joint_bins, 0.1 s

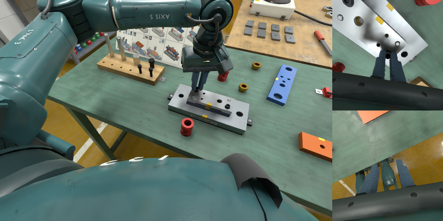R joints 102 72 -80 133 -73 103 -103, 309 -266 146, 0 0 -100, -23 -97 0, 36. L joints 93 28 -89 98 -88 93 98, 457 84 77, 1 1 -100, -47 88 0, 10. Torso joints 331. Base. Head 24 52. Camera 98 31 401, 56 25 -79, 41 -91 0

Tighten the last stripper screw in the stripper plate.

128 128 128 128 128 128 128 83 127 128 129 128 128 129 83 0 128 128 128 128 128 128
